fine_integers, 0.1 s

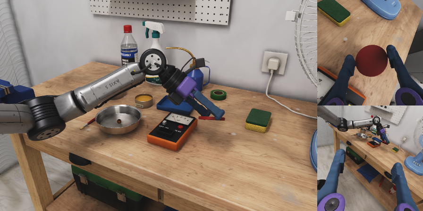R 426 -112 245, 13 98 -16, 99 -13 4, 100. L 675 395 115, 67 -36 -65, 0 -87 49, 70. Camera 375 -173 477, 23 85 -47, 96 -27 -2
42637,-11216,24463,-14142,-12847,-12472,10000,67537,39534,11480,24789,2486,9444,6959

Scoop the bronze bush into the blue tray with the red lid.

42625,-11197,24457,-14151,-12848,-12472,10000,63957,42367,12301,23592,6611,7970,6000
